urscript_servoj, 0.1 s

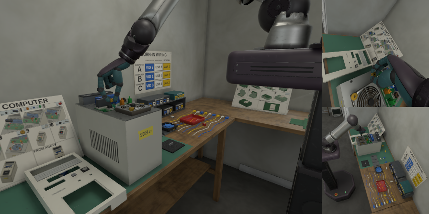R joints 3 49 40 112 58 -19 -85, 477 280 297, -1 0 -100, 77 64 -1, 7, tips 15 36 124, 24 57 125, 6 58 125, -10 43 56, -22 42 51. Torso joints 893. Base. Camera -26 614 422, 63 -73 -26, -76 -65 0
servoj([0.0464, 0.8571, 0.7057, 1.9480, 1.0117, -0.3237, -1.4784])
rq_move(237)
set_thumb([0.015, 0.036, 0.124])
set_index([0.024, 0.057, 0.125])
set_middle([0.006, 0.058, 0.125])
set_ring([-0.010, 0.043, 0.056])
set_little([-0.022, 0.042, 0.051])
set_torso([0.893])
set_base([0.000, 0.000, 0.0000])

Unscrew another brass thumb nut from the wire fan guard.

servoj([-0.0799, 0.9039, 0.7615, 1.9472, 1.2039, -0.8037, -1.0842])
rq_move(255)
set_thumb([0.018, 0.050, 0.120])
set_index([0.022, 0.050, 0.122])
set_middle([0.005, 0.051, 0.122])
set_little([-0.021, 0.041, 0.051])
